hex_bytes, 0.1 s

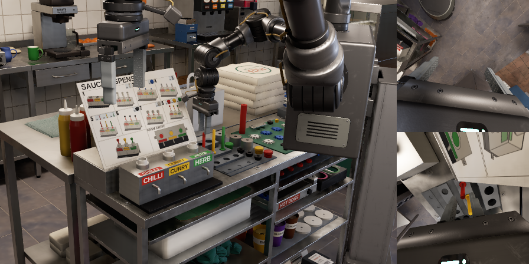R 44 621 1729, 0 100 0, -55 0 83, 30. L -123 223 824, 0 100 0, -30 0 -95, 110. Base. Camera 746, 1 34 94, 100 -3 0

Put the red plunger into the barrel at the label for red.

8007FF84A800800800B99800800800800800800000800800800
